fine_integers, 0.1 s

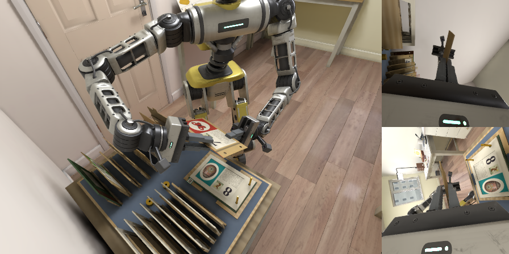R 473 -231 222, 8 91 -42, 20 -42 -88, 15. L 433 -144 171, 39 -79 47, -20 42 88, 1. Base. Camera 804 -340 642, -69 14 -71, 28 96 -7
47281,-23108,22202,-20000,-1515,-2122,1464,43338,-14430,17116,10628,2455,4055,140,0,0,0

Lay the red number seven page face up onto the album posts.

47127,-25643,23388,-20069,-1595,-2220,1464,43573,-14351,16614,10813,2550,4116,0,3,-5,0
